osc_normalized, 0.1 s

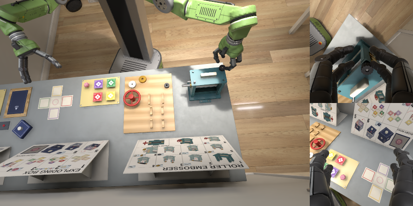R 565 -45 266, 55 56 -62, 74 -67 5, 126, tips 18 -74 147, 18 74 147, -18 74 147, -18 -74 147. L 256 713 176, 0 1 -100, 51 86 1, 31, tips 18 23 146, 18 -24 146, -18 -22 146, -18 28 147. Base. Camera 763 632 918, -29 -21 -94, -31 94 -12

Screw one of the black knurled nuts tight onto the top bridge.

[0.003, 0.001, -0.001, 0.000, 0.000, 0.000, -1.00, 0.000, 0.000, 0.000, 0.000, 0.000, 0.000, 0.000, 0.000, 0.000, 0.000, 0.000, 0.000, 0.059, -0.038, -0.003, -0.007, 0.011, 0.015, 0.51, 0.000, 0.000, 0.000, 0.000, 0.000, 0.000, 0.000, 0.000, 0.000, 0.000, 0.000, 0.000, 0.000, 0.000, 0.000]
